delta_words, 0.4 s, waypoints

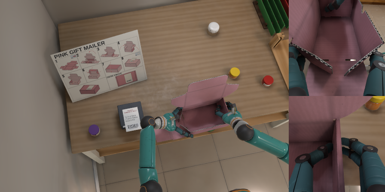R 398 1307 416, -17 66 73, 97 -1 24, 11, tips 0 -15 143, 12 14 145, -12 13 145. L 213 1307 338, 85 50 18, 20 2 -98, 126, tips 0 78 144, 12 -77 144, -12 -73 147. Base. Camera 2146, 0 94 34, 100 0 0

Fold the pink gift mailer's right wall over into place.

R down 17 away 1 tipnear 1 close 11t500504499i500495499m500496500 L right 1 down 6 near 1 tipaway 0 close 5t500489505i500508503m500512504 B500500500
